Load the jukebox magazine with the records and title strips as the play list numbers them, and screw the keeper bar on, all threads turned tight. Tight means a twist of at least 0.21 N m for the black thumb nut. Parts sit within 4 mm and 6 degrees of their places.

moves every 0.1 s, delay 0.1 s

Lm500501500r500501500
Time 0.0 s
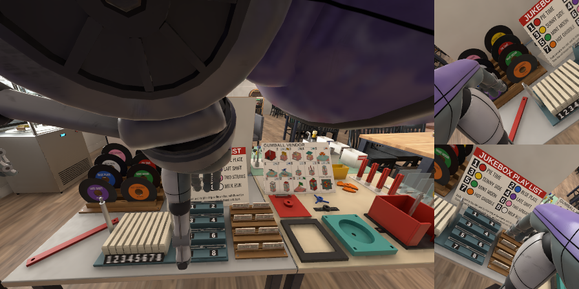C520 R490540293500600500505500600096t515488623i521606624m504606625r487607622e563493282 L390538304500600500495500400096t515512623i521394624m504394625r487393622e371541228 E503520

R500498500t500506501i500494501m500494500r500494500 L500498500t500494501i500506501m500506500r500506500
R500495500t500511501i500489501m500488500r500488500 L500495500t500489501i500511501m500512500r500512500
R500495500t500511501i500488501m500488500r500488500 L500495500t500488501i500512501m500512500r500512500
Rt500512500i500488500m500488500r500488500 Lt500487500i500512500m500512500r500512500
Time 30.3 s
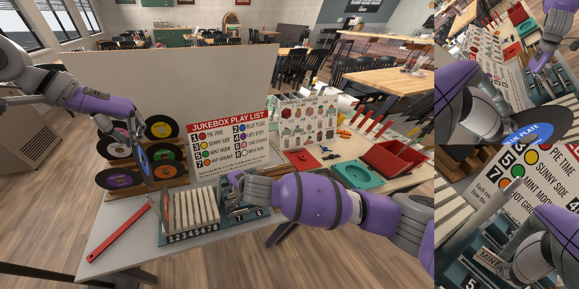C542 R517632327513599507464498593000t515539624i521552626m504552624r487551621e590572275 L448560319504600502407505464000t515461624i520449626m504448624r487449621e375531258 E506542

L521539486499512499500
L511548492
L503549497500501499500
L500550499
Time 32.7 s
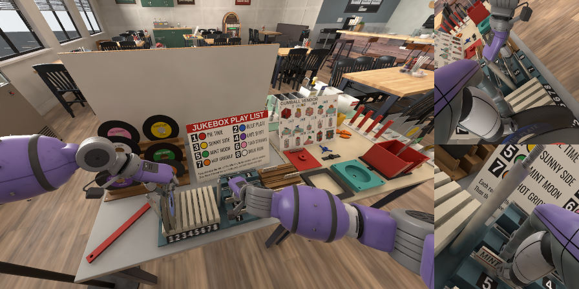C542 R516640327501600508468493594000t515539624i520552626m504552624r487551621e592576270 L458611313501600500403501477000t515461624i520449626m504448624r487449622e378542265 E506542

R502501501499500505500 L500517500
R501500500 L500511500
L500506500
hold
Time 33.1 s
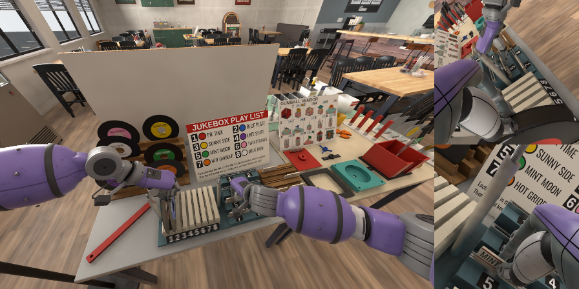C542 R517641327496600507468492594000t515539624i520552626m504552624r487551621e593576269 L458616313501600500403501477000t515461624i520449626m504448624r487449622e379544266 E506542

L500500500
hold
Rt501511497i500493498 Lt501489496i500501500m500501500r500501500
Rt500504499i500497499m500499500r500499500 Lt500496499m500501500r500501500
Rt500499500i500500499m500501500r500501500 Lt500501500i500499500m500499500r500499500
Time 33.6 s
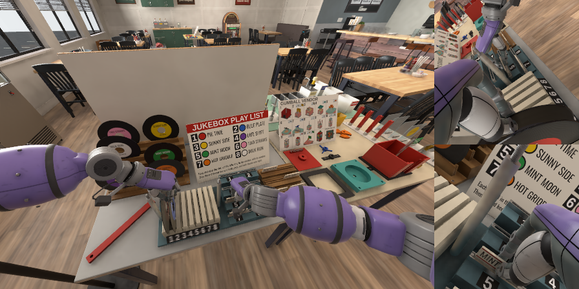C542 R517641327496600507468492594000t515539624i521553626m504553624r487551621e593576269 L458616313501600501403501477000t515461624i520448626m504447624r487448622e379544266 E506542

Rt500499500i500502500m500502500r500502500 Lt500502500
Rt500499499i500507501m500503500r500503500 Lt500502500i500498500m500498500r500498500
Ri500505500m500503500r500503500 Lt500501500i500494502m500497500r500497500
Rt500496499i500509500m500506500r500507500 Lt500504499i500490500m500494500r500492500
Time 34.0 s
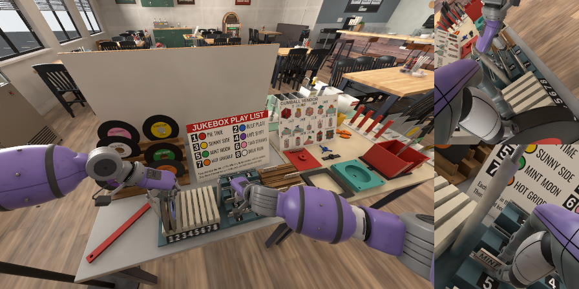C542 R517641327496600507468492594003t515536624i520553626m504555624r487554621e593576269 L458616313501600501403501477003t515465625i520449626m504446624r487446622e379544266 E506542

Rt500495500i500513500m500505501r500508500 Lt500506499i500486500m500493500r500492500
Rt500497501m500506502 Lt500504500i500491499m500495501r500494500
Ri501506499m500505502 Lt500501500i501497499
R500499501t500501500m500505502 L500498501i501501500m500499501
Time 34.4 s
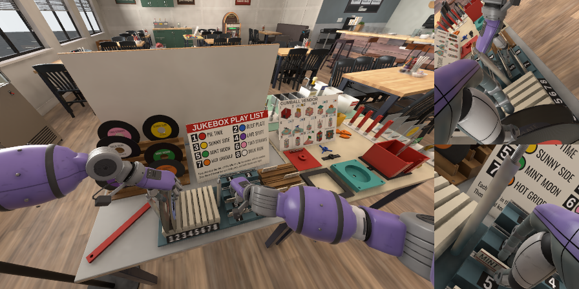C542 R517640326496600507468492594013t515531625i520560625m504558624r487561621e593576269 L458616313501600501403501477016t514469624i520437626m504439625r487438622e379544266 E506542

R502490501i501504501m500506502 L500488501t501499500
R507481501 L499475501
R524481501499501500500i500500501m500501500e519481496 L499459504
R541488501498502499500i500498500m500498500e527477488 L497450510500498500500
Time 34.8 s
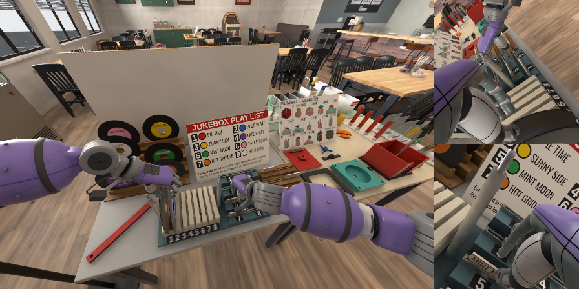C542 R519635326496600507468492594016t515532624i521564626m504564626r487562621e595574268 L458609313501600501403501477015t515468624i521438626m504438625r487438622e378542265 E506542

R551495501498502499500m500498499e529477480 L492459527499489500500
R554498502498502499500e528478477 L486473544499480500500
R556500502497502499500i500499500m500499500e526478476 L483483556499475500500
R555501501497503499500e522479478 L482488560500475500500
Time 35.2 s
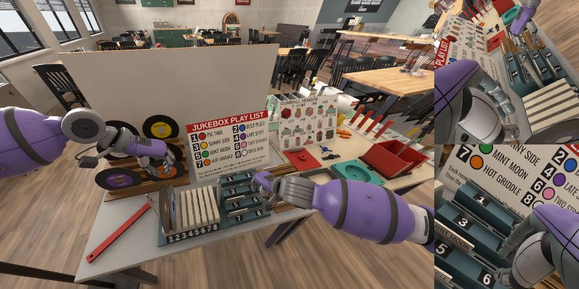C542 R541633327498600504471495596014t515533624i521562626m504562625r487562621e607564261 L453593327501600500409501459015t515468624i521438626m504438625r487438622e378538265 E506542

R556500501498503499500 L481489562501475501500
R554502501498502499500 L481490561501474501500e514497525
R548513502498502499500 L481490561500471500500e516495526
R536526501 L481491559500470500500
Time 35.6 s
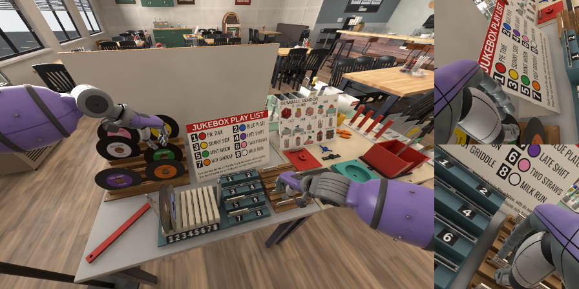C542 R566635328500600501475499597014t515533624i521561626m504561626r487562621e616555251 L444588356501600500435501424015t515468624i521438626m504438625r487438622e385537278 E506542

R521534500 L481491558501468501500
R507534500 L482490558501465501500
R500528500 L483490558501464501500
R499520500 L483491557501465501500
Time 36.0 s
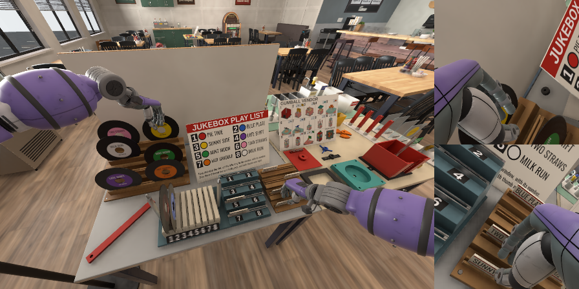C542 R572649327500600500475500597014t515533624i521561626m504561626r487562621e614560251 L437584380501600499479500402015t515468624i521438626m504438625r487438622e395536290 E506542

R500510500 L484492552501465502500e541491534
R500503500 L486496545501467502500
L490508534501477502500
R500500500 L493521521501490501500
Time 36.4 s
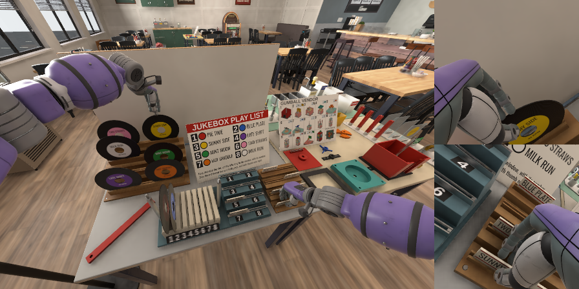C542 R572651327500600500475500597014t515533624i521561626m504561626r487562621e613562251 L431582399501600499523499403015t515468624i521438626m504438625r487438622e413534303 E506542

L496525510
L498522503
L500514500
hold
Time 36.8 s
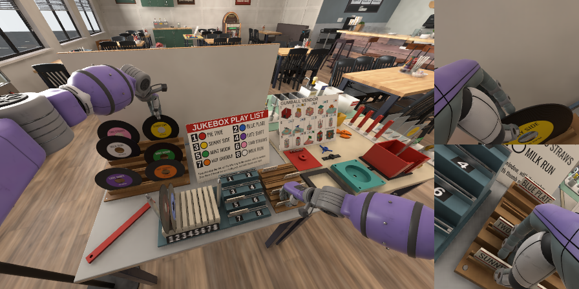C542 R572651327500600500475500597014t515533624i521561626m504561626r487562621e613562251 L430591401501600500524500403015t515468624i521438626m504438625r487438622e416537305 E506542

hold
hold
Rt500502500i500496500m500496500r500498500 Lt500498500i500504500m500503500r500503500
Rt500505500i500494500m500494500r500495500 Lt500496500i500506500m500505500r500505500
Ri500494500m500494500 Li500506499m500505500r500505500
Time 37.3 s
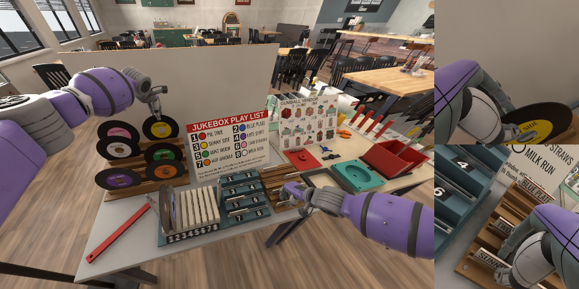C542 R572651327500600500475500597008t515534624i521558626m504558626r487559621e613562251 L430591401500600500524500403010t515466624i521441626m504441625r487441622e416538305 E506542

Rt500505500i500494500m500494500r500495500 Lt500496500i500507499m500505500r500505500
Rt500504500i500494500m500494500r500495500 Lt500497500i500506500m500505500r500505500
Rt500504500r500495500 Lt500497500m500505500r500505500
Rt501505498i499496498m500498498r500492500 Lt499496500m500504500
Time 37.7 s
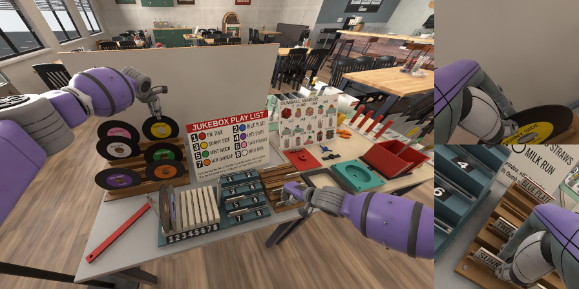C542 R572651327500600500475500597000t515537625i522553626m504553626r487554622e613562252 L430591401500600500524500403001t515463624i521447626m504447626r487446622e416538305 E506542

Rt501511496i499495497m500498498 Lt500496498i499503498m500501499r500506500
Rt502516493i499493496m501497497r501497499 Lt501490496i499505497m500501498
Rt502516494r501496498 Lt502486495i499508497m500502498r501503499
R500499500 L500498500t502486495i500506498r501504498
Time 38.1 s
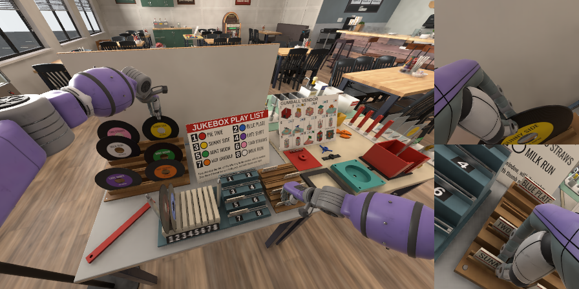C542 R572651327500600500475500597000t515538624i521552625m504552625r487551623e613562251 L430591401500600500524500403000t515462624i521449625m504448625r487450623e416538305 E506542

R500491500t501514495m500497499r501496498 L500489500i500507497m500503499
R500481500r501495498 L500477500
R500469500500501500500 L500464500
R500460500 L500456500i499506498m500502499
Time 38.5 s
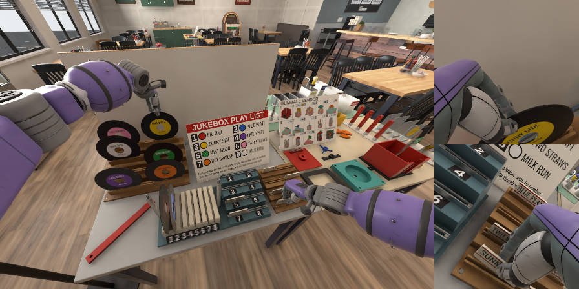C542 R572643327500600500475499597000t515539624i521553625m504551625r487549622e615558250 L430582401500600500524500403000t516461624i522449625m504449624r487451622e415534304 E506542

R500454500e510474494 L500446500e505473503
R497453500 L501440499t500487495i499509496e508469502
R482461503500499499500 L503439493500501500500e502470498
R464476506500497497500 L507448484499504500500
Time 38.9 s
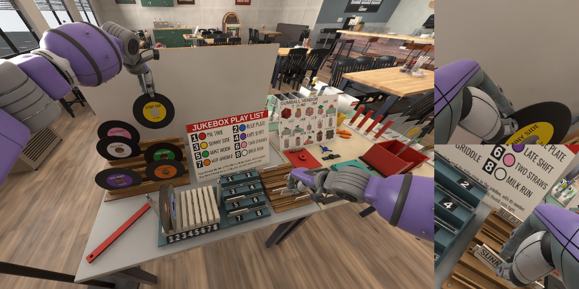C542 R569625328500600501475499597000t515539624i521553625m504551625r487548621e618549249 L431558400500600501524500403000t516461624i522448625m504449624r487452622e417523305 E506542

R451488509501497497500 L510469472500515500500
R445495511502497497500 L515488459501526499500
R443500509501496496500 L517502448501531499500
R442500510502496496500e470515540 L521504442500533499500e457510467
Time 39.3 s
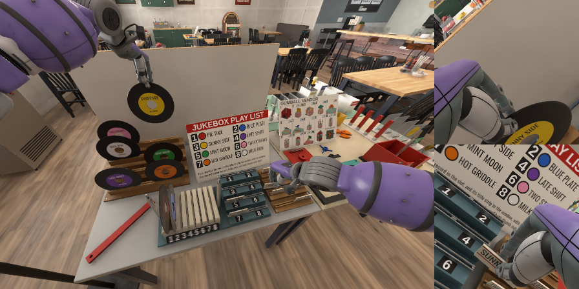C542 R546622332506600502470499595000t515539624i521553625m504551625r487548621e610556263 L437550384501600502492502400000t516461624i522448625m504449624r487452622e401523294 E506542

R445500510502497496500 L522506442500533499500e465508468
R444500510502497497500 L523506441500533499500
R445503509502496497500 L523506441500533499500
R450507508502496496500t500514495m500499499 L522507441500533499500
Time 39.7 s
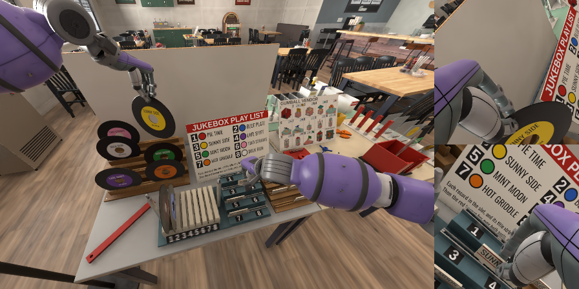C542 R523622336511599506465498594000t515539624i521553625m504551625r487548621e594562278 L446552359501600503446503416000t516461624i522448625m504449624r487452622e388527282 E506542

R467514505 L523506441500533498500
R487521502e486510505 L523506441499532498500
R498516500 L523506441499533499500
L523506443500533499500
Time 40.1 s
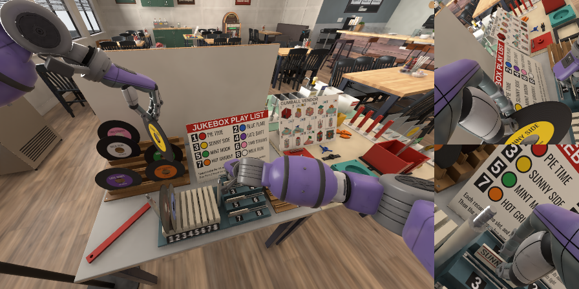C542 R514629338513599507464499593000t515539624i521553625m504552625r487548622e585566283 L456555334504600503414504450000t516461624i522448625m504449624r487452622e382530273 E506542

L520511448500531499500e494501489
L516518458499527499500
L511533471499517499500
L506548485499506499500
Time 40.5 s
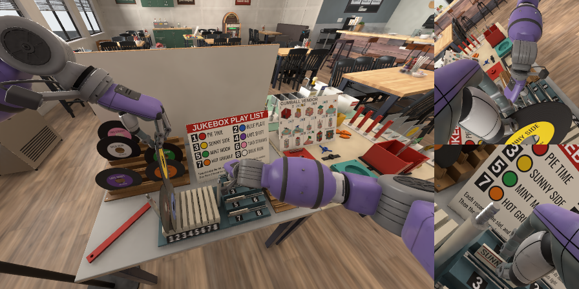C542 R514629338513599507464498593000t515539624i521553625m504552625r487548622e585566283 L463563316505600502401505485000t516461624i522448625m504449624r487452622e380532269 E506542

L503553493
L501552497
L500550500
L500548500
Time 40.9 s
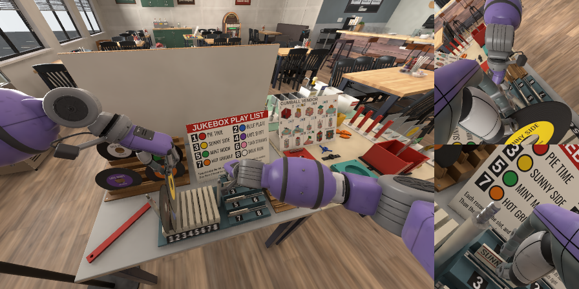C542 R514629338513599507464498593000t515539624i521553625m504552625r487548622e585566283 L463586314506600501401506485000t516461624i522448625m504449624r487452622e379538267 E506542

L500542500
L500532500
Rt499514495m500499500r501497499 L500517500
hold
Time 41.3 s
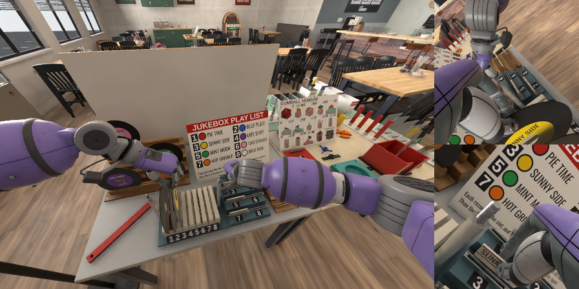C542 R514629338513599507464498593000t515539624i521553625m504552625r487548622e585566282 L463599314506600501401506485000t516461624i522448625m504449624r487452622e379542268 E506542

Lt499488496i499509497r501503499
hold
R500501500 L500500500500501500500
R500503501499497499500 L501501501500502500500
